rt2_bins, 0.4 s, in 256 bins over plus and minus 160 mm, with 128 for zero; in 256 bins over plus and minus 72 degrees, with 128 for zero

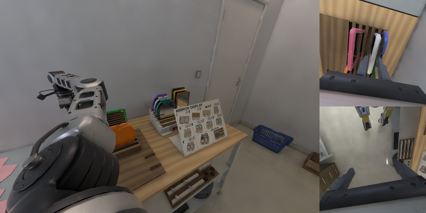R 323 -109 405, 0 0 -100, 0 100 0, 110. L -6 776 263, 0 0 -100, 11 99 0, 26. Base. Head 55 25. Camera 93 76 563, 52 74 -42, 82 -57 0

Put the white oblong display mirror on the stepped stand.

0 128 128 128 128 128 128 0 131 130 101 128 128 128 195 128 128 128 128 128
